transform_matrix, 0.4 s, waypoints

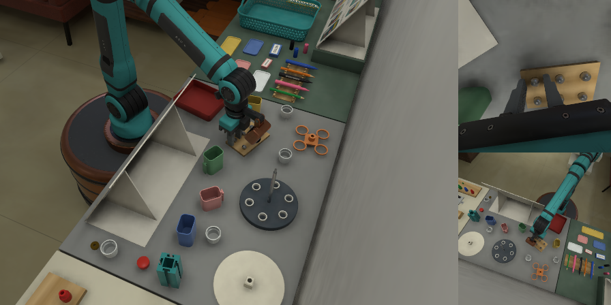R 620 -19 24, 1 0 -100, 4 100 0, 30. Base. Camera 1049 -690 932, -35 52 -78, 81 58 3
matrix: -0.999 0.037 0.005 0.620 0.037 0.999 0.003 -0.019 -0.005 0.003 -1.000 0.024; gripper: 0.030
base: 0.000 0.000 0.000

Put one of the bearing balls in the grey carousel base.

matrix: -0.999 0.037 0.005 0.620 0.037 0.999 0.003 -0.019 -0.005 0.003 -1.000 0.023; gripper: 0.021
